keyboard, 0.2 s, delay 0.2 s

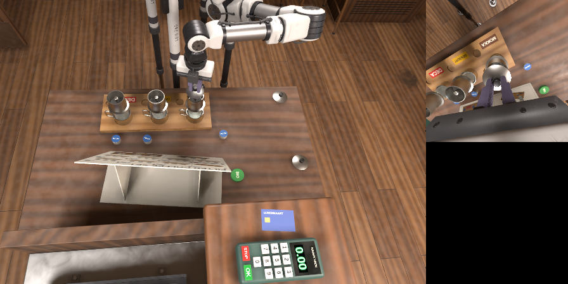R -4 771 590, 0 100 -1, 98 -1 -18, 17. Base. Camera 973, 7 89 45, 100 -7 0

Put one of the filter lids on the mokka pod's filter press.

> f9 w1 x6
